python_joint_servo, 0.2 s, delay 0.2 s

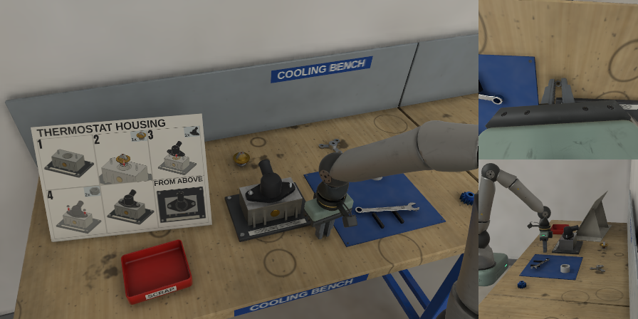R joints 5 9 24 127 -6 44 15, 394 113 867, 0 0 -100, -14 99 0, 12. Torso joints 402. Camera -142 477 1657, 73 -19 -66, -26 -96 -1
arm.servo_j([0.085, 0.163, 0.425, 2.223, -0.100, 0.773, 0.270])
arm.gripper.move(0.012)
torso.move(0.402)

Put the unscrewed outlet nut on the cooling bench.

arm.servo_j([0.083, 0.170, 0.423, 2.225, -0.103, 0.765, 0.280])
arm.gripper.move(0.022)
